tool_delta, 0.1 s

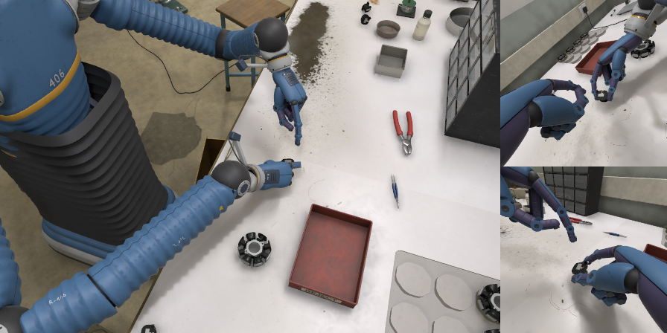R 58 823 586, 3 78 63, 100 -2 -3, 0, tips 25 59 142, 24 97 145, 6 31 67, -9 29 62. L 77 762 687, -13 97 -21, -68 7 73, 0, tips 35 -90 107, 30 -118 142, 5 -31 68, -8 -28 61. Camera 858, -1 81 58, 100 1 0

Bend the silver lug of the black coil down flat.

R487505509499506502500t500505498i500496500m500499501r500500500 L515482529501502504500t500500500i500500500m500500500r500500500
